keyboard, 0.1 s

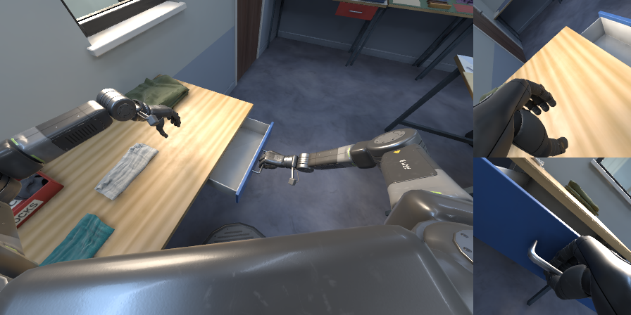R 140 729 392, -33 93 16, -84 -37 40, 0, tips 16 50 120, 21 57 126, 5 49 123, -13 53 122, -28 65 109. L -267 494 439, 0 100 0, -49 0 -87, 52, tips 15 -13 124, 21 -80 125, 4 -80 126, -13 -81 121, -28 -82 110. Base. Head -6 58. Camera 1425, 0 85 52, 100 0 0

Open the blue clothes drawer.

R> d4 s2 L> x1
